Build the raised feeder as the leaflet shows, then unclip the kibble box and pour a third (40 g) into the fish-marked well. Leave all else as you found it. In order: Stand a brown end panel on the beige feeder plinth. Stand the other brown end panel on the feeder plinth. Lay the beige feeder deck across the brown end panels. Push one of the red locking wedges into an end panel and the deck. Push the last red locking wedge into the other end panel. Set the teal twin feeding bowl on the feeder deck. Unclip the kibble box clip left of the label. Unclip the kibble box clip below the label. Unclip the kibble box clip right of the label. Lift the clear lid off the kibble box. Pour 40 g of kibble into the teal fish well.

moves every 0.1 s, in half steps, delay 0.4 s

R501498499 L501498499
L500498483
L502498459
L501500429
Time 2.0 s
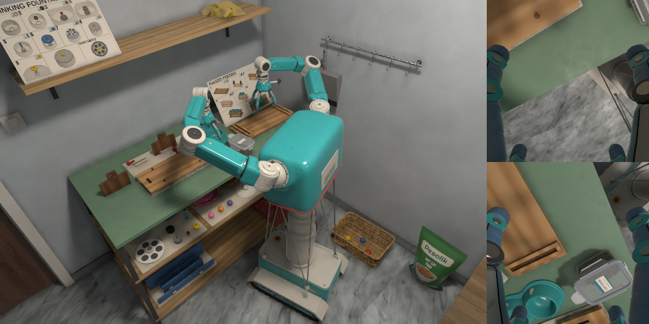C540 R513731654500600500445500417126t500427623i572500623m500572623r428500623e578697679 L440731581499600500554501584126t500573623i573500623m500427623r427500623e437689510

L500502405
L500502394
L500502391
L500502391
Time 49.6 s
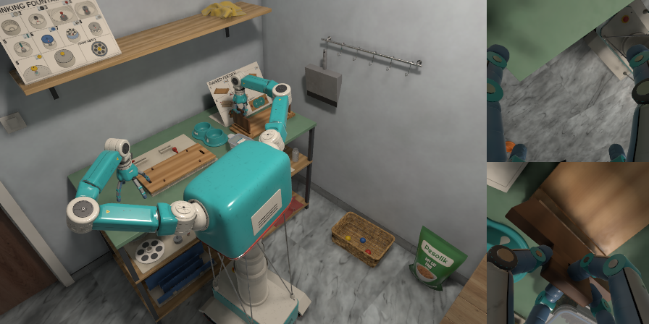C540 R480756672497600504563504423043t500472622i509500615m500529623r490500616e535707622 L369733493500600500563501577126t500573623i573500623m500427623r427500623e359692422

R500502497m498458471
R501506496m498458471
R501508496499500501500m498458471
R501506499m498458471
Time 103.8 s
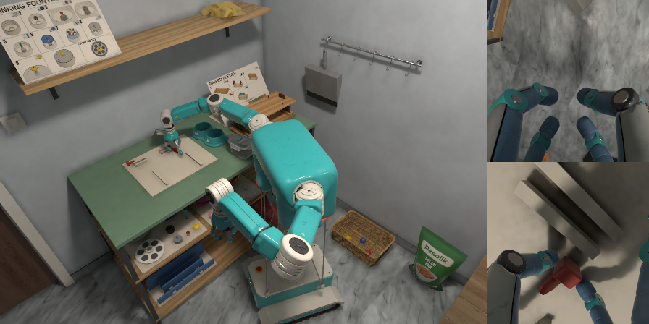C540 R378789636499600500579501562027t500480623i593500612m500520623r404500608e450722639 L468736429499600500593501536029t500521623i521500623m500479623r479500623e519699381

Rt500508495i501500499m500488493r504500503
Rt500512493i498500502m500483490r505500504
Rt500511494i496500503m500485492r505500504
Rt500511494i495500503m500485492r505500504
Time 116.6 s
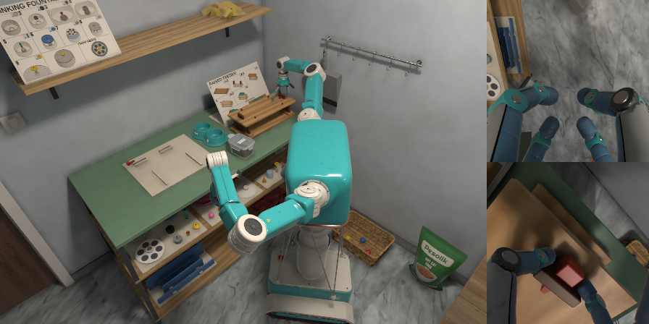C540 R547762727500600505564504423031t500476623i595500609m500521623r406500611e583700662 L464736467499600500600501491029t500521623i521500623m500479623r479500623e488699401

R507478504t500498501m500505501
Rm500502500
hold
hold
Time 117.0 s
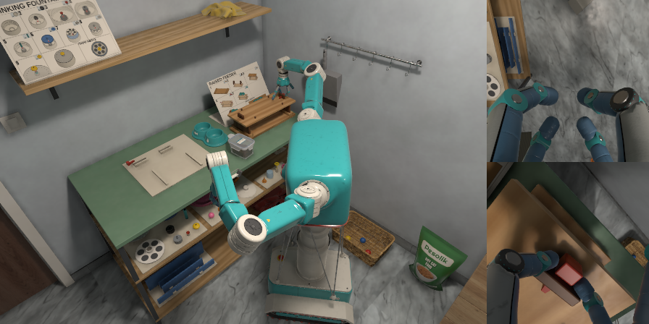C540 R547761727500600505564504423025t500479622i591500613m500518622r409500612e583700662 L464736467499600500600501491029t500521623i521500623m500479623r479500623e488699401

R503490500
R503478500
R493460484
R482446461
R471454436
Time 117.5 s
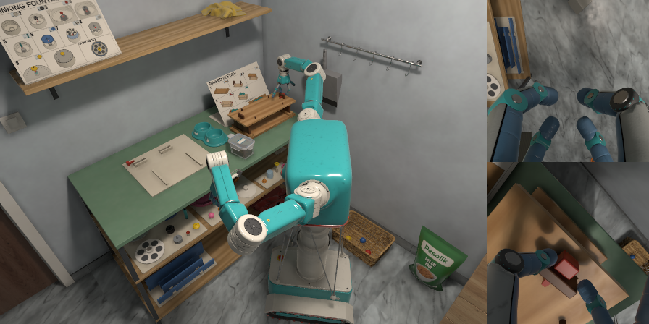C540 R548758728500600505564504423032t500477623i596500608m500522623r404500608e583700662 L464736467499600500600501491029t500521623i521500623m500479623r479500623e488699401

R462474414
R455486404
R454490403
R456490403e520494489
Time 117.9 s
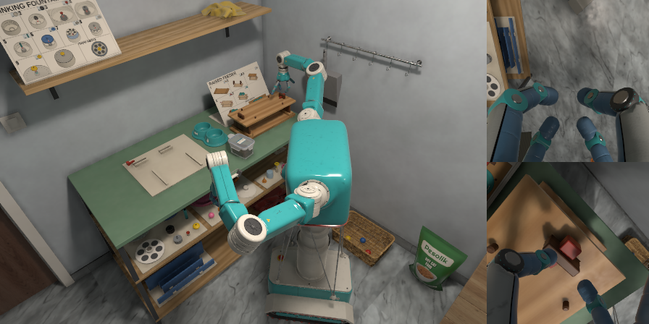C540 R546751724500600505564504423032t500477623i596500608m500523623r404500608e585698660 L464736467499600500600501491029t500521623i521500623m500479623r479500623e488699401

R456490403e514500495
R455488404
R455488404
R456490403
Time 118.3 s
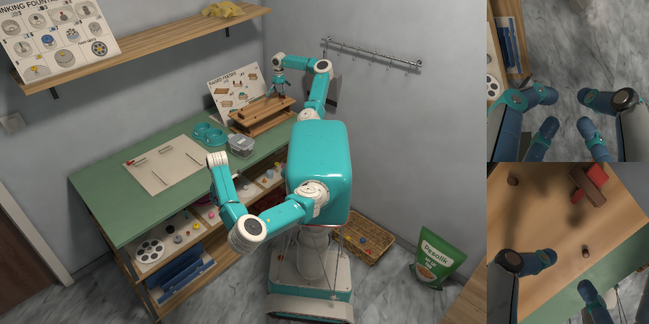C540 R537747705500600505564504423032t500477623i596500608m500523623r404500608e593694656 L464736467499600500600501491029t500521623i521500623m500479623r479500623e488699401

R455490404
R462490420
R474492442
R488496467
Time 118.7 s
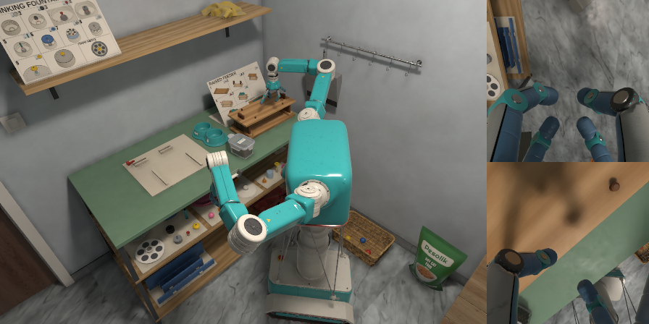C540 R527745683500600505564504423032t500477623i596500608m500523623r404500608e595693655 L464736467499600500600501491029t500521623i521500623m500479623r479500623e488699401

R496498487
hold
hold
hold
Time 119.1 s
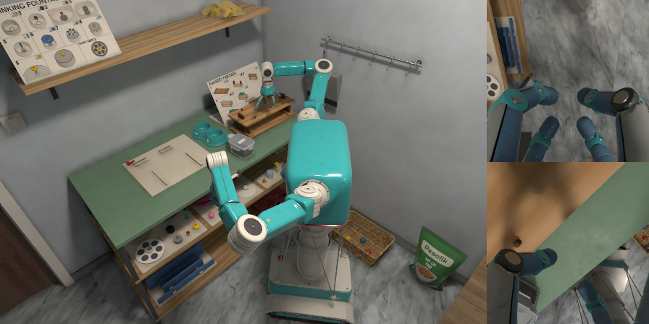C540 R519744666500600505564504423032t500477623i596500608m500523623r404500608e591694657 L464736467499600500600501491029t500521623i521500623m500479623r479500623e488699401

hold
hold
R500498503
hold
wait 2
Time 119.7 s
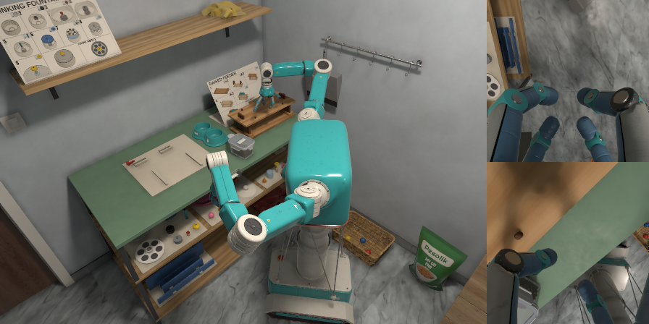C540 R518744665500600505564504423032t500477623i596500608m500523623r404500608e590694657 L464736467499600500600501491029t500521623i521500623m500479623r479500623e488699401

B500500502
B503500510
B507500525
R497498500 B510501541
R496498499 L500498497 B513502555
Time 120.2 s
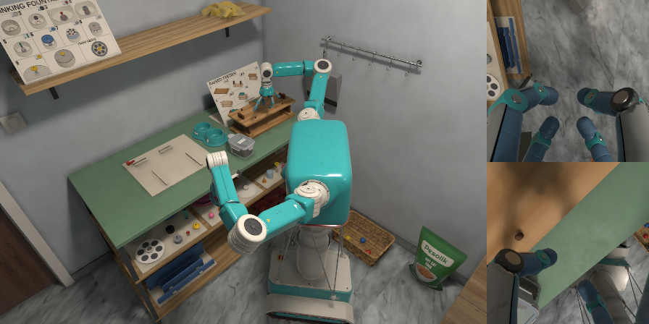C540 R518744665500600505564504423032t500477623i596500608m500523623r404500608e590694657 L464736467499600500600501491029t500521623i521500623m500479623r479500623e488699401

B516503563
R499498499 B518504567
B519506567
B519508561
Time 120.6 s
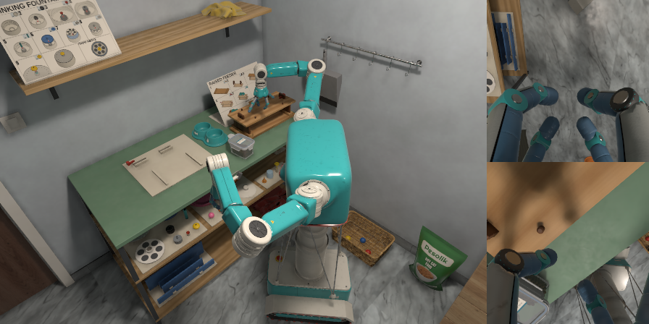C540 R506744662499600505569504427032t500477623i596500608m500523623r404500608e579694659 L465736462499600500600501498029t500521623i521500623m500479623r479500623e493699397

B518510549
B515511535
L501498501 B512513524
R504496501 B508514511
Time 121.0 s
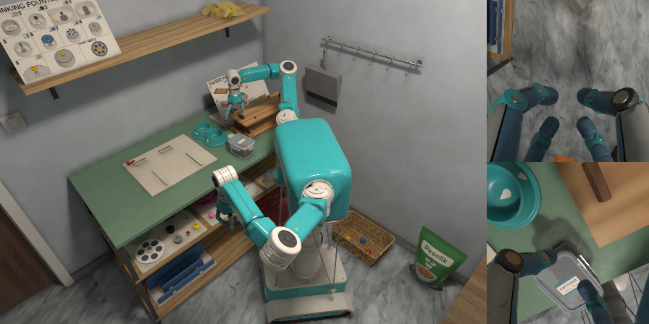C540 R468744648498600504583504444032t500477623i596500608m500523623r404500608e539694661 L473736443499600500598501520029t500521623i521500623m500479623r479500623e515699386

R503498503 L499498501 B503516497
B504516496
B513516507
B526516513
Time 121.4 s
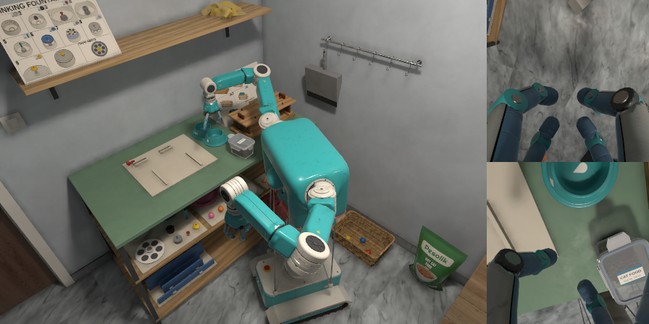C540 R440744631498600504591504460032t500477623i596500608m500523623r404500608e507694656 L480736430499600500593501537029t500521623i521500623m500479623r479500623e531699381

B538515515
R497500500 B548514521
R500498500 L503496500 B554514527
L500500494 B557514529
